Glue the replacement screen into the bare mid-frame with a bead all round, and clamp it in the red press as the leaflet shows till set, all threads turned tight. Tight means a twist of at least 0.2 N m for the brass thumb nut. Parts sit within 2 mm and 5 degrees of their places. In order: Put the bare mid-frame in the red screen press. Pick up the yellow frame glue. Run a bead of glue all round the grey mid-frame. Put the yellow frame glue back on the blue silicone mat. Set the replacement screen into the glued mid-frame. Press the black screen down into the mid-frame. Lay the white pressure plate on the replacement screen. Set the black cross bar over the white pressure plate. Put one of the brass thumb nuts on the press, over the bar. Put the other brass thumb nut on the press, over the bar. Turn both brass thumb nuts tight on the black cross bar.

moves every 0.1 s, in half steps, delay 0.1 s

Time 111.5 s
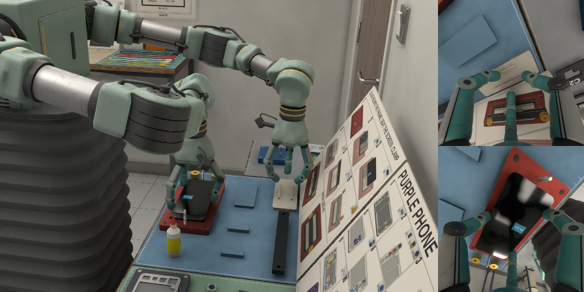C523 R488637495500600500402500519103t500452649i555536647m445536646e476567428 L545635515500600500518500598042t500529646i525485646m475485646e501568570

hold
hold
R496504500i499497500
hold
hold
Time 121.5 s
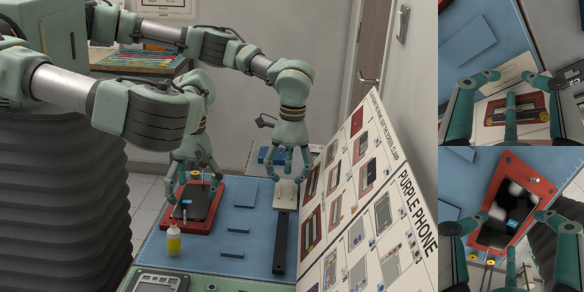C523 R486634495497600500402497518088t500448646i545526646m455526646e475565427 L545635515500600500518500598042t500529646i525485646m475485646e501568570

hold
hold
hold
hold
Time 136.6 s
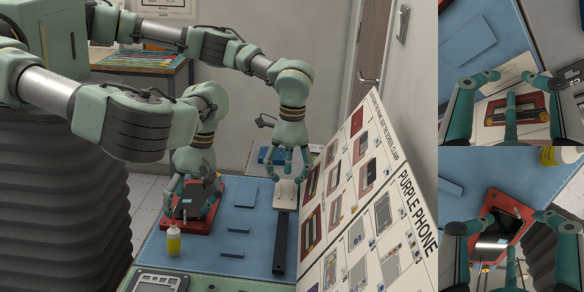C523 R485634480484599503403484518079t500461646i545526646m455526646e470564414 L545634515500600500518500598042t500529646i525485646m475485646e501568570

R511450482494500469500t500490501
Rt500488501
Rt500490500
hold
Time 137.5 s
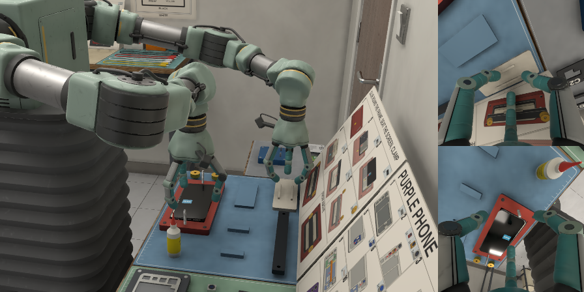C523 R488627477499600500401499517087t500448646i545525646m456526646e469557411 L545635515500600500518500598042t500529646i525485646m475485646e501569570

R552508475500394500500t500512500i489494500m510494500 L498536501
R562510472500378500500t500501500i499500500m501499500 L498530501
R566510470502370499500t500504499i494497499m506497499 L496520500
R566510470502368499500t500503500i497499500m502499500
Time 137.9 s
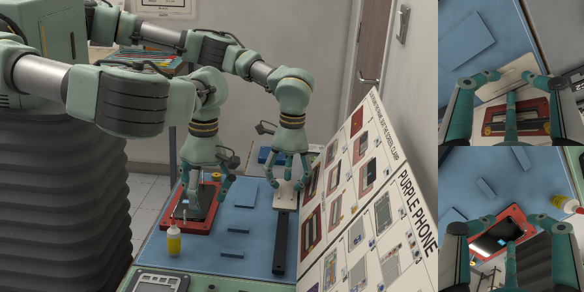C523 R495628474499600499404498472061t500462647i534519646m467519646e469553411 L545640515499600500519500598042t500529646i525485646m475485646e500572569

R566508470501366497500t500505500i496498500m504498500
R566508470501366497500t500501501i500500501m500500501
R567508472499366498500t500503499i496497499m504497499
R568510471500366500500t500502500i498499500m502499500 L498498501
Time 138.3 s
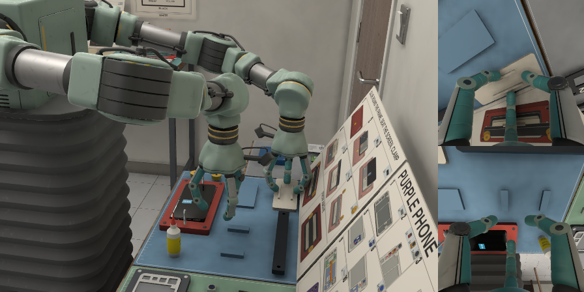C523 R505630469500600499443499418055t500465647i531518646m470518646e470549413 L545641515500600500519500598042t500529646i525485646m475485646e500572569

R568510471500366500500t500503499i497498499m503498499
R568510471500366500500t500499501i501500501m499501501
R566510470499366498500t500503500i496498500m504498500
R566510470501366497500t500500501i500500501m499500501
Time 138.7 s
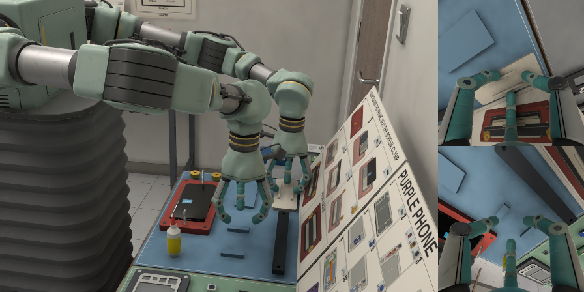C523 R515632465500600499507499400050t500467646i528516646m472516646e472547416 L545641515500600500519500598043t500529646i525485646m475485646e500572569

R566510470501366497500
R567508469502366499500 Lm500500501
R566510470500368500500t500499500
R559508474500380500500
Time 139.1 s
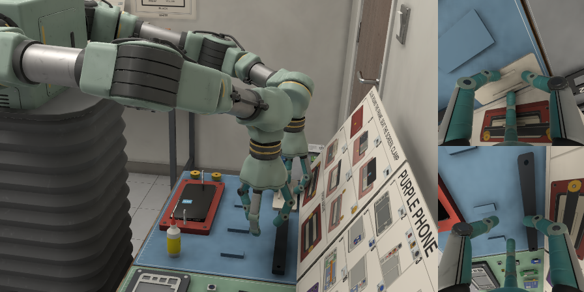C523 R525634460501600500568499427049t500467647i528516647m471516647e474547420 L545641515500600500519500598042t500529646i525485646m475485646e500572569

R549506477499398498500
R532502487499430498500
R516500491
Lm499499500
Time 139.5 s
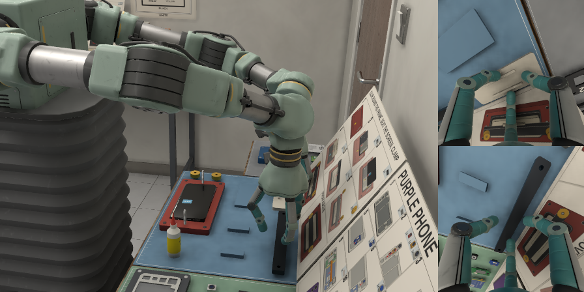C523 R534635457501600500597500474050t500467647i528516647m471516647e476549424 L545641514500600500519500598042t500529646i525485646m475486647e500572569

R500498500
Lm498499500
hold
hold
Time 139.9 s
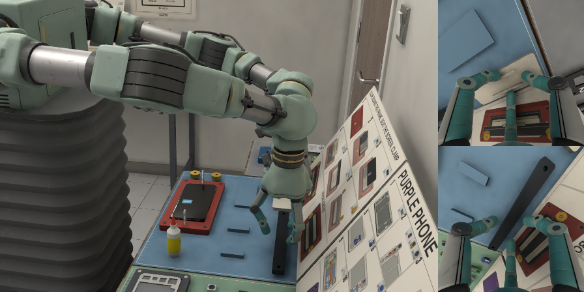C523 R535636456501600500598499481050t500467647i528516647m471516647e476550425 L545641515500600500519500598042t500529646i525485646m475485646e500572569

Lt500496500i497502500m502502501
L497500499t500495500i496502500m503502500
Lt500495500i496502500m504502500
Lt500495500i501500500m505503500
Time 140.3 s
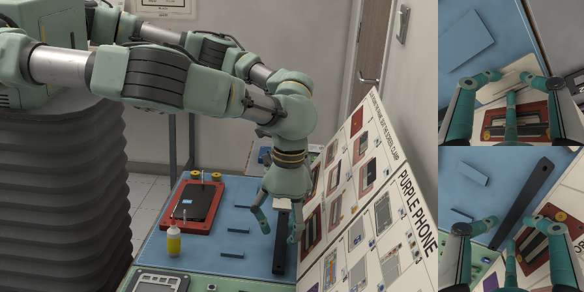C523 R535636456501600500598499481050t500467647i528516647m471516647e476550425 L545641514500600500519500598038t500525646i524487647m476486647e500572569

L497500502i501499500
Lt500499499i496502499m503501499
Lt500497498i491504497m506503497
hold
Lt500497499i492504497m507503497
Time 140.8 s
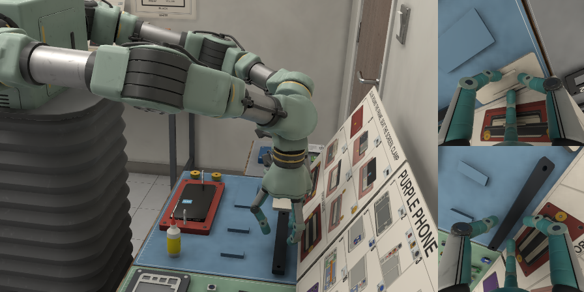C523 R535636456501600500598499481050t500467647i528516647m471516647e476550425 L545641514500600500519500598032t500521646i523488646m478488646e500572569

hold
Li493503498
hold
Lm506502498
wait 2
L498492504
L496480505
L490454506
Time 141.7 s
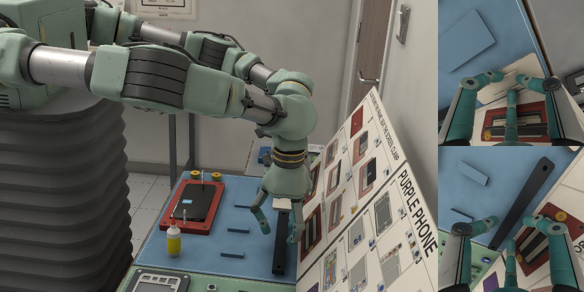C523 R535636456501600500598499481050t500467647i528516647m471516647e476550425 L545641514499600500519500598028t500518645i521489646m478489646e500572569

L480426505t500499500i492502498m508503498
L460408498499500498500t500498499i491503497m509503497
L436410492t500497499i490503496m510503496
L403432479501500497500t500497499i489503496m511503496
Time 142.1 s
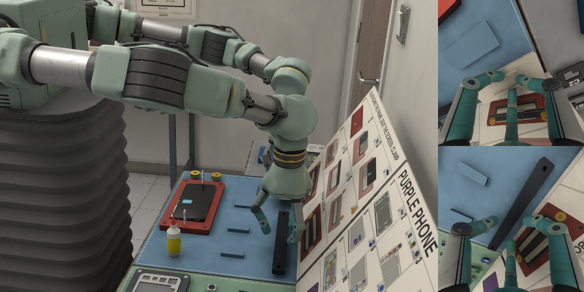C523 R535636456501600500598499481050t500467647i528516647m471516647e476550425 L542632515500600500519500598026t500517644i521491646m478491646e501568572

L376456467
L352478457
L342490452499500498500
L336496450
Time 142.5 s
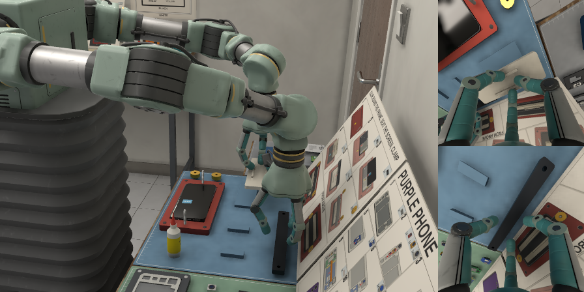C523 R535636456501600500598499481050t500467647i528516647m471516647e476550425 L525625510502600500519500598024t500515643i521492646m478492646e501565577

L336498450499500498500
L343502453499500498500
L355508458
L388526469
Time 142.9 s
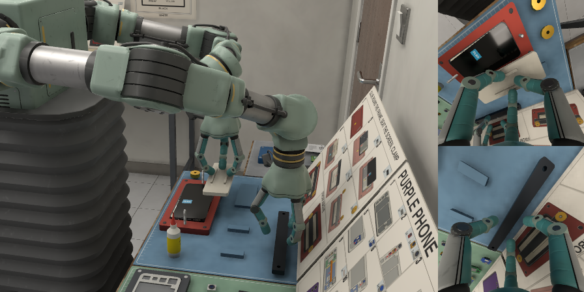C523 R535636456501600500598499481050t500467647i528516647m471516647e476550425 L501625503503600500519500598024t500514643i521492646m478492646e501568574

L424542479
L457548490
L482544496
L491528500
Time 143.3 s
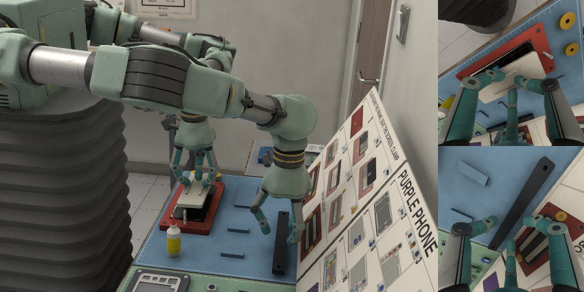C523 R535636456501600500598499481050t500467647i528516647m471516647e476550425 L490631499503600500519500598024t500514643i521492646m479492646e500574569

hold
hold
L497500499
hold
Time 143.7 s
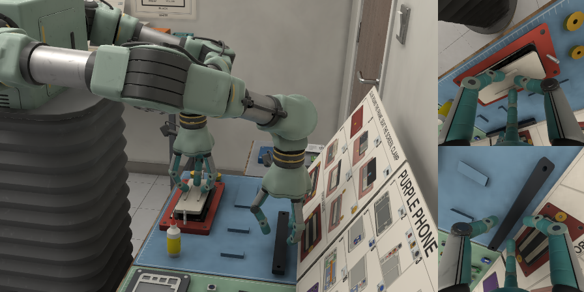C523 R535636456501600500598499481050t500467647i528516647m471516647e476550425 L489634499503600500519500598024t500514643i521492646m479492646e499577569

hold
L498498501
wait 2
L499500503499500498500
L499504503
L500506504497502499500
L499508503
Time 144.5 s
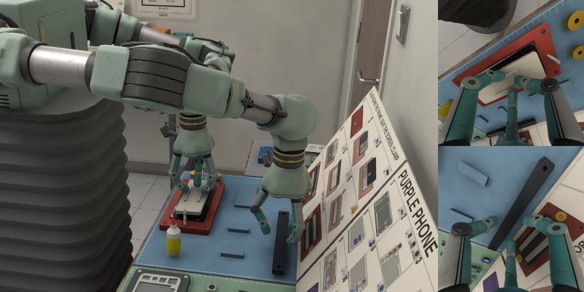C523 R535636456501600500598499481050t500467647i528516647m471516647e476550425 L489635499503600499519500598024t500514643i521492646m479492646e499577569

L499506503
L498502501500500500500
hold
hold
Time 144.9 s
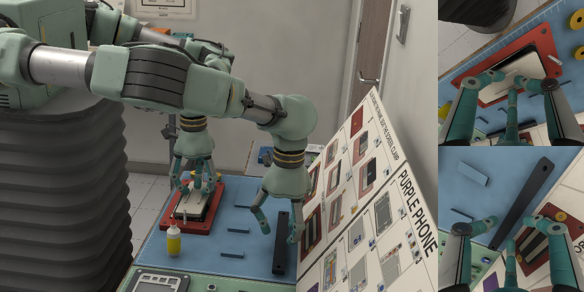C523 R535636456501600500598499481050t500467647i528516647m471516647e476550425 L490636500503600498519501598024t500514643i521492646m478492646e498578570

hold
Lt500502500i491502496m509502496
Lt500507502i497498499m504498499
Lt500513503i503495500m498495500
Lt500513503i505493501m495494501
Li505494501m494494501
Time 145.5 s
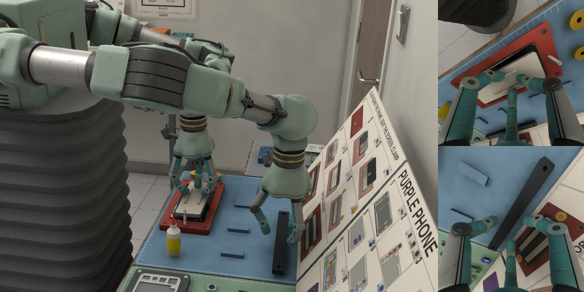C523 R535636456501600500598499481050t500467647i528516647m471516647e476550425 L490636500503600499519501598030t500521645i522490646m479490646e498578570

Li503497501m496497501
Lm499499500
hold
L498494501
L498488501
L498470501501500502500
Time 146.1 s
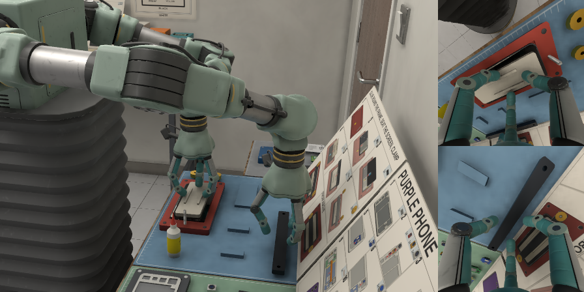C523 R535636456501600500598499481050t500467647i528516647m471516647e476550425 L490636500503600499519501598044t500530647i526485647m474485646e498578570

L498448501
L498434501502500503500
L498432501502500503500
L498446501502500503500
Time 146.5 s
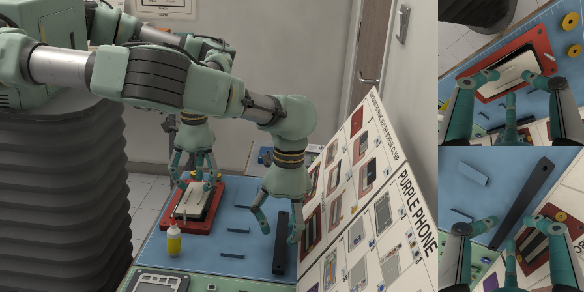C523 R535636456501600500598499481050t500467647i528516647m471516647e476550425 L490630500502600499519500598044t500530647i526485647m474485646e499575569

hold
hold
hold
hold
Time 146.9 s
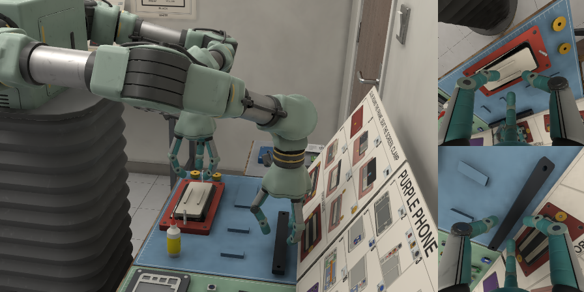C523 R535636456501600500598499481050t500467647i528516647m471516647e476550425 L490624500501600500519500598044t500530647i526485647m474485646e501570569

hold
R500502509 L504494528t500499500i499501500m501501500
R504508519501500502500 L512490558500498500500
R505518520 L525484601500496500500
R504526519 L534480633
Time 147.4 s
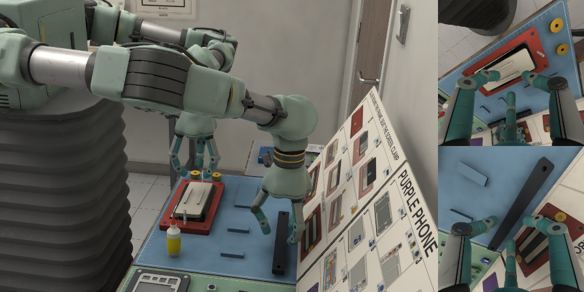C523 R535636457501600500598499481050t500467647i528516647m471516647e477550426 L490624502501600500519500598043t500529647i525485647m474486646e501570571

R501528511 L538478653500494500500
R499524507 L539478662500494500500
R497516502 L539476662501494502500
L539476662501494502500
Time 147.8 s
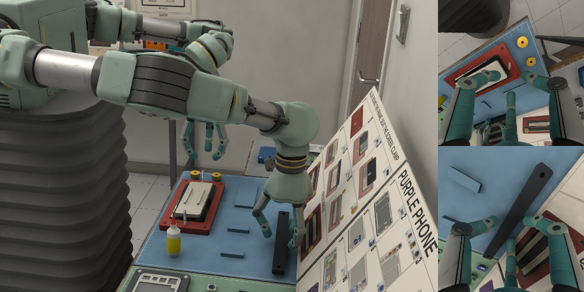C523 R536640459500600501598500481050t500467647i528516647m471516647e478554429 L496621522501600500516500599042t500529647i525485647m475486646e498567592

L539476662501494502500
L540476664500494500500
L540478664500494500500
R497498499 L539478659500494500500
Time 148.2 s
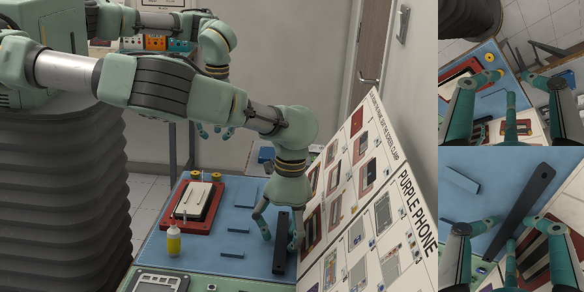C523 R536642459500600501598500481050t500467647i528516647m471516647e478555429 L502618546500600500514500599042t500529647i525485647m475486646e488562615

L535480643
L528482619502496499500
L519486579
L510490542502498499500
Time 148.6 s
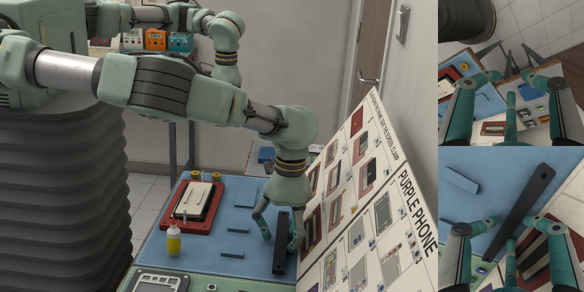C523 R536642460500600500598500481050t500467647i528516647m471516647e478555429 L508615569500600499511501599042t500529647i525485647m475486646e475558631

hold
hold
hold
hold
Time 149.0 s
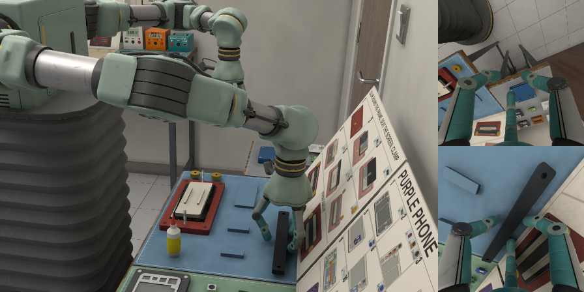C523 R536642459500600501598500481050t500467647i528516647m471516647e478555429 L510614574500600500510500599042t500529647i525485647m475486646e472557634

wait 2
R495496496 L495498496
hold
R495496496 L497498495
hold
L498496497
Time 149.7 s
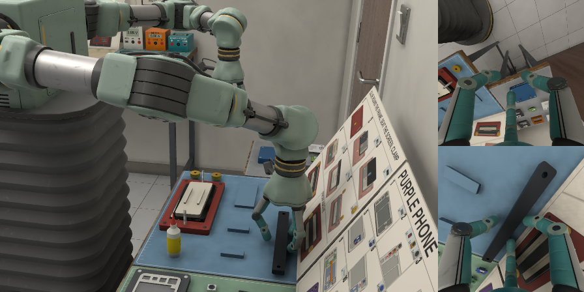C523 R536642459500600500598500481050t500467647i528516647m471516647e478555429 L510614574500600500510500599042t500529647i525485647m475486646e473557634

hold
hold
Rt500509500i492496500m508496500
Rt500513500i489494500m511494500
Rt500513500i489494500m511494500
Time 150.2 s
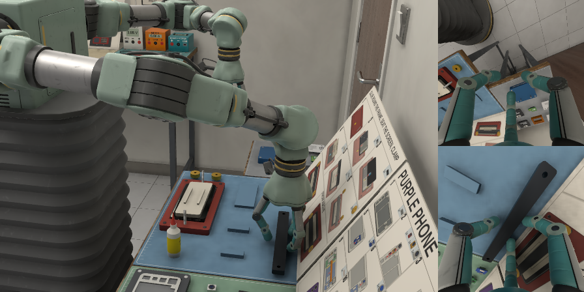C523 R536642459500600500598500481042t500471647i525515647m474515647e478555429 L510614574500600500510500599042t500529647i525485647m475486646e473557634

Rt500506499i499499499m506496499
Rt500504497i496496497m504497497
Rt500508495i492493494m507493494
Rt500511495i488491494m510491494
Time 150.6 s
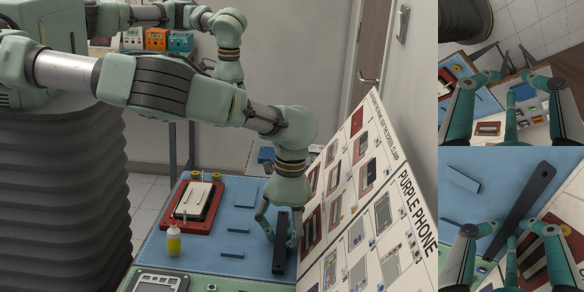C523 R536642459500600500598500481030t500476647i519513646m481513646e478555429 L510614574500600500510500599042t500529647i525485647m475486646e473557634

Rt500511495i491492495m507493496
Rt500512496i491492496m509493496
Rt500512495
Ri494493496
